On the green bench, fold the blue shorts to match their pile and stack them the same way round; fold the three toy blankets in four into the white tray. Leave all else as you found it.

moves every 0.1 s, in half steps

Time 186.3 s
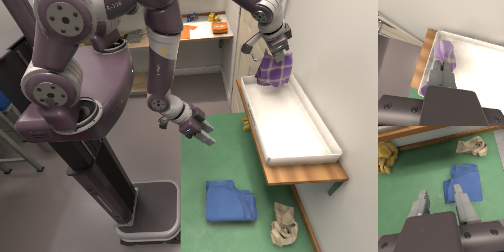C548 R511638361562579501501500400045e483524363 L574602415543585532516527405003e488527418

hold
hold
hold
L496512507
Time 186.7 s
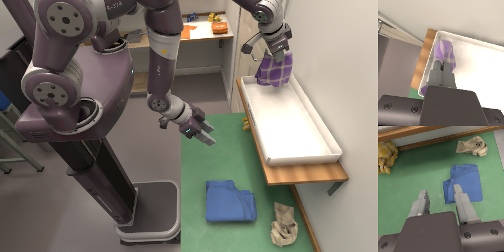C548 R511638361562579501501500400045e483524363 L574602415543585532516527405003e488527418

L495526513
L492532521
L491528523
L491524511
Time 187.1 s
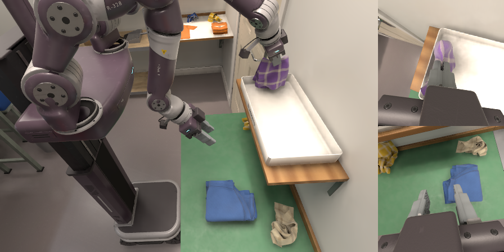C548 R511638361562579501501500400045e483524363 L573608419543585532516527405003e489527419

L495522497498502499500
L496522479497502501500
L498522468497502501500
L499522462497502501500
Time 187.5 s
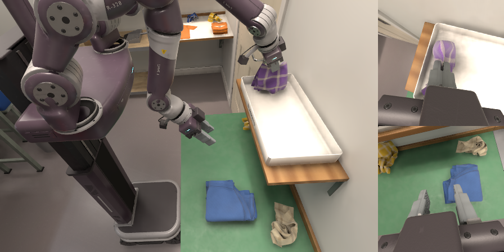C548 R511638361562579501501500400045e483524363 L573613417543585530515526405003e490530417

L496522463496502500500
L496522467
L497524470498502499500
L498524471
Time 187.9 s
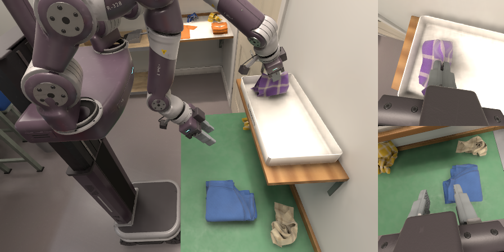C548 R511638361562579501501500400045e483524363 L573618409543586528514524404003e491535414

L497524473498502499500
L497522473
L497524473
L499524474498500499500
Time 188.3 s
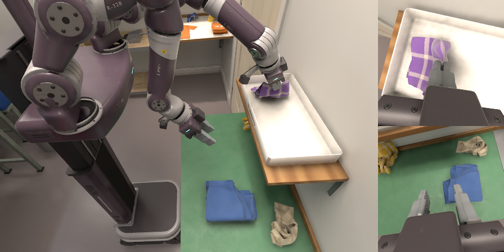C548 R511638361562579501501500400045e483524363 L573624403544586527513524404003e491540410

L498526476
L496526475497502501500
L496526475
L496526475
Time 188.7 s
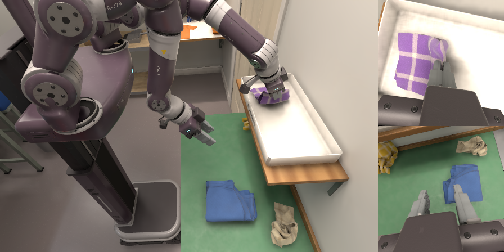C548 R511638361562579501501500400045e483524363 L573630397543586526513522403003e492547408

L497524477498500499500
L498514487
L498506496
L497498501
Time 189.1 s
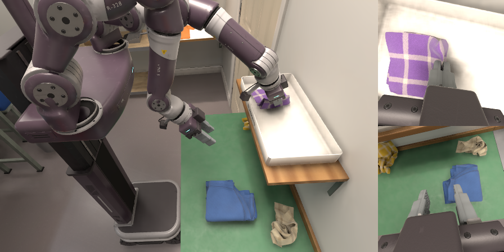C548 R511638361562579501501500400045e483524363 L573633394544586525513522403003e492551406

hold
hold
hold
L498500492499500497510
L497502482499500497513
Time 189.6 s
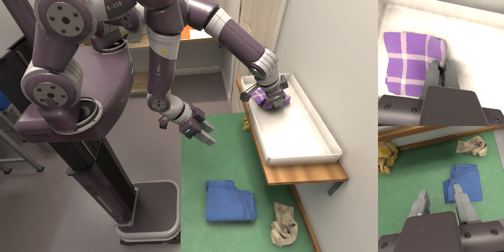C548 R511638361562579501501500400045e483524363 L573634393544586525513521403016e492551405

L497500477499500497500
L496496479501500498511
L497494477
L495494476500502500504
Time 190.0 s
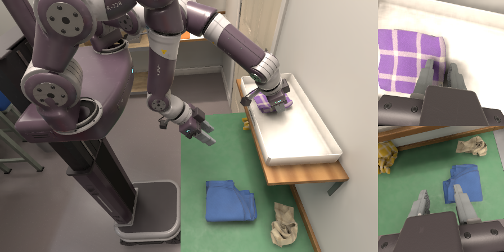C548 R511638361562579501501500400045e483524363 L573633387545586525513522403031e491554403

L497494477
L497490477499500497504
L496492479
L496488479499500497500
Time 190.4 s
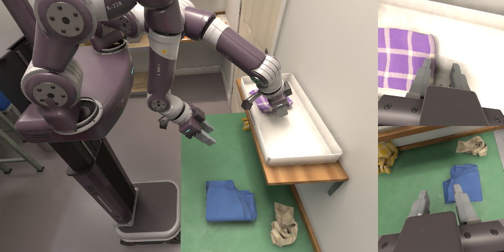C548 R511638361562579501501500400045e483524363 L573632383546585525513521403035e490557400

L495486485499500497500
L495486492499500497500
L495484497499500497500
L495478497499500497504
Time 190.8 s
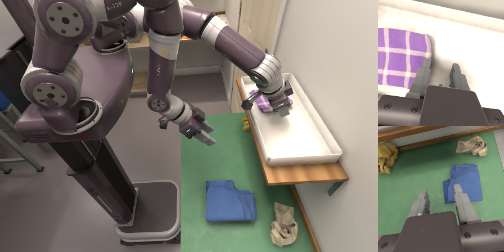C548 R511638361562579501501500400045e483524363 L573630381547584525513521403035e489556399

L492474498499500497500
L492472498
L491470499501500498500
L492470502502500497500
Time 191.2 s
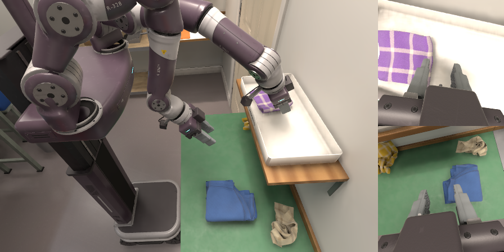C548 R511638361562579501501500400045e483524363 L572624380549584525514521403039e488551399

L493480503
L496490502
hold
hold
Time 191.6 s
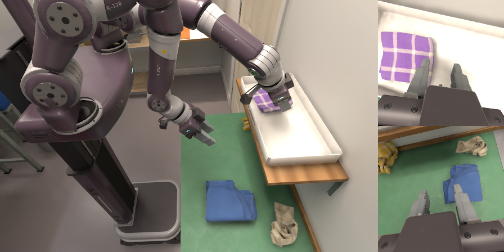C548 R511638361562579501501500400045e483524363 L572622380550583525514521403039e488548399

R500498500500498500500 L464480518499500497500
R502498501500496500500 L428464534499500497503
R503496502500496500500 L408460545499500497500
R507496504500494500500 L409470551499500497500
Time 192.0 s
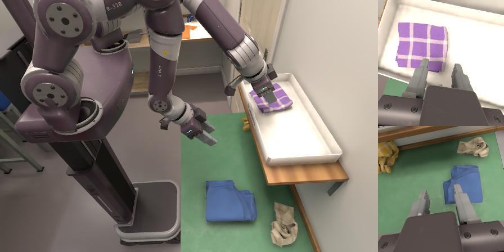C548 R512638361562579502503500400045e483524362 L561617385552582525514520403042e482530401

R514496504500494500500 L414482556499500497500
R519498504498494499500 L419496559498500496500
R525498508499492497500 L419508566498500496500
R530498513501490498500 L418516572497502498500
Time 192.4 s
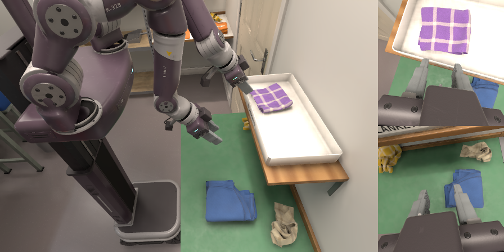C548 R517638362562578506509500400045e484524360 L542616399555580523514518403042e474515407

R533498519501490498500 L422522577495502497500
R531496523501490498500 L432526579495502497500e497480533
R530496525499490497500 L456530578495506497500
R525498524498490499500 L477532577493508496500
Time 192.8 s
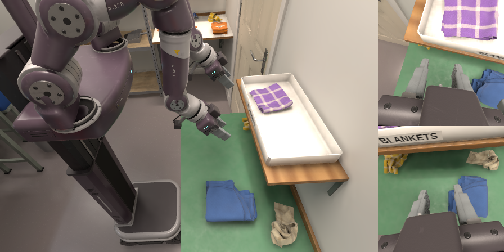C548 R523638366562578510515500401045e485524360 L531620412558580518511514402042e472510414

R523500528500488500500 L492542577491510495500
R522498529501486498500 L497546575491512495500
R518498532501486498500 L497556575491514495500
R516496535501486498500 L495562576490514494500
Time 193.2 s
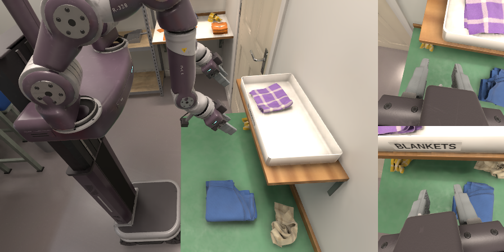C548 R528638373561577516526500403045e486525361 L530632430562578506502506400042e478517427

R514496539501486498500 L495568576489514496500
R513498538501488498500 L498568571489514496500
R506498525501492498500 L499544546
L497516517
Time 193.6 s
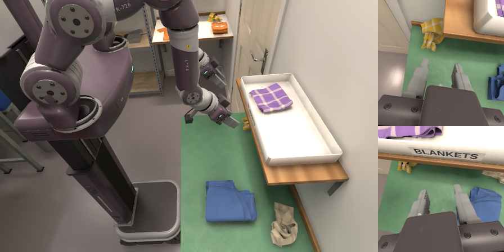C548 R531638379561577521533500405045e486525364 L530644442564577496495499400042e486529443

L497498498501502498500
R496498495500500500500
hold
hold
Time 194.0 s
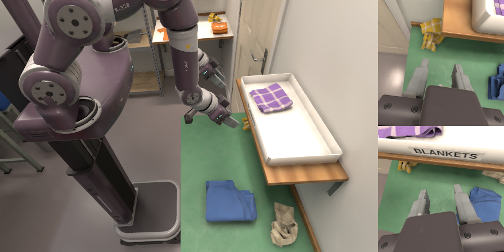C548 R531638379561577521533500406045e486525364 L530643441564577496494500400042e486530443

hold
hold
R497502498 L498500499
R497508498e498512499 L498508499e504510500
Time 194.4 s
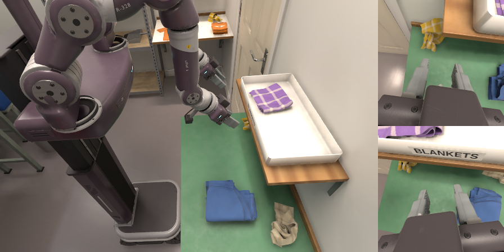C548 R531639379561577521533500405045e486525364 L530644441564577496494500400042e486530443

R497518498e497522498 L497518498e504522500
R498530499e498532499 L497530501e503532499
R498540499e503542499 L497540501e503542499
R498548499e506550501 L498550499e504550500
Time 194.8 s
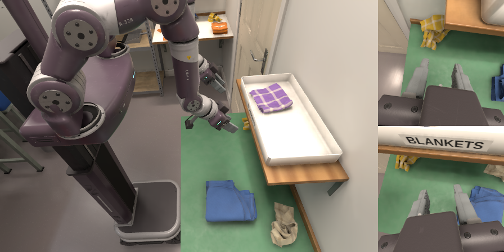C548 R531645379561577521533500405045e486532364 L530650441564577496494500400042e487536443

R498548499e504550500 L498548499e503550499
R498546499e502548501 L498544499e501546498
R497542501e500544500 L498540499e500544500
R496540500e500544500 L496542500e500544500
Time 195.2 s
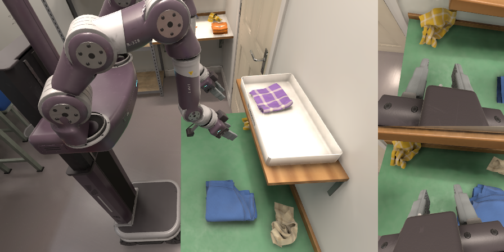C548 R531655379561577521533500405045e486542364 L530660441564577496494500400042e487546443

R498540499e500542500 L496542500e500544500
R498542499e500544500 L498542499e501544498
R498544499e500546500 L500542500e501546498
R498544499e500546500 L498544499e500546500
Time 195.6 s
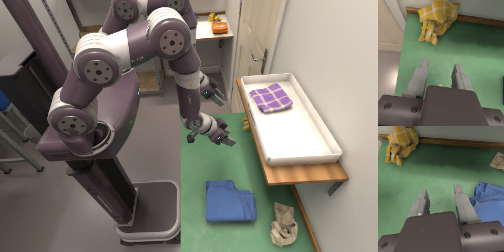C548 R531665379561577521533500405045e486551364 L530671441564577496494500400042e487556443

R498544499e500546500 L498544499e500546500
R497542501e500544500 L498542499e500544500
R497542501e500544500 L497540501e500544500
R498540499e500542500 L497540501e500542500
